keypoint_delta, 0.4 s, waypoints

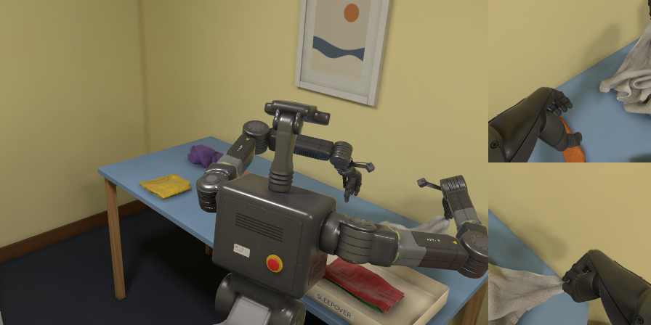R 754 805 1445, 12 98 16, 55 -20 81, 0, tips 15 38 124, 21 50 126, 4 48 124, -12 47 121, -28 49 109. L 425 788 1544, 0 100 0, -59 0 -81, 52, tips 15 -13 124, 21 -80 125, 4 -80 125, -12 -81 122, -27 -82 109. Base. Camera 1721, 1 40 92, 100 -3 0

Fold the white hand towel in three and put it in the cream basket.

R500498498500501502500501501t504531485i498482492m500494497r500500500l500500500 L500500500t500500500i500500500m500500500r500500500l500500500 B500500500
